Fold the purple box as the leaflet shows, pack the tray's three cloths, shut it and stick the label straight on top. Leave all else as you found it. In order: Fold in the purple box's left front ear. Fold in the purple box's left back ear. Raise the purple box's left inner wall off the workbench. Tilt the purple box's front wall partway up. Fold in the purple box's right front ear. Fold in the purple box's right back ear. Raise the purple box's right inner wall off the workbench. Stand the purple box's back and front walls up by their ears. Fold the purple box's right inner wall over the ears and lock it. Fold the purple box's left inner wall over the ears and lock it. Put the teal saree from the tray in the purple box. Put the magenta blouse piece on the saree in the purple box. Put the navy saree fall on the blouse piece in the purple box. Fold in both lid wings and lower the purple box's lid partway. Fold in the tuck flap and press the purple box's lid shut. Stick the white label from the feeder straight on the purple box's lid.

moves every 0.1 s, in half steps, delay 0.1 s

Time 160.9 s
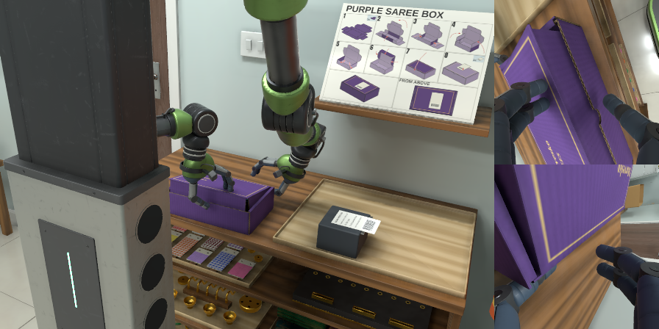C524 R514661576428557540454418533045t500468645i512530647m488530647e522575486 L481655538541587526426549453062t500539645i512459647m488462647e399588484

hold
Rt500500501 Li500507499
hold
Li500508499
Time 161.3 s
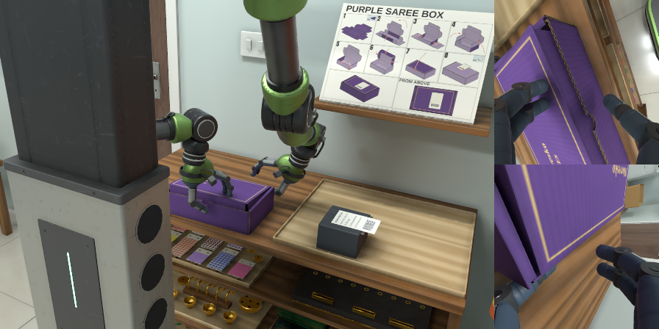C524 R514661576428557540454418533045t500468646i512530647m488530647e522575486 L481658537541587526426549453061t500539645i512461647m488462647e399588484

hold
Rt500501500 L498508498
L497520495
Rt500501499 L497530495
L497532495
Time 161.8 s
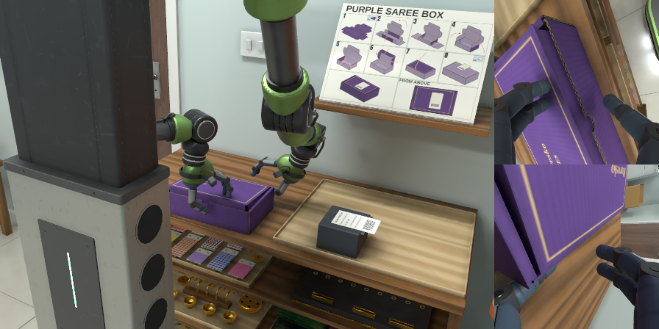C524 R514661576428557540454418533045t500468646i512530647m488530647e522575486 L481659537541587526426549453060t500539645i512462647m488462647e399588484

L499526496
hold
L500492500
L500464502
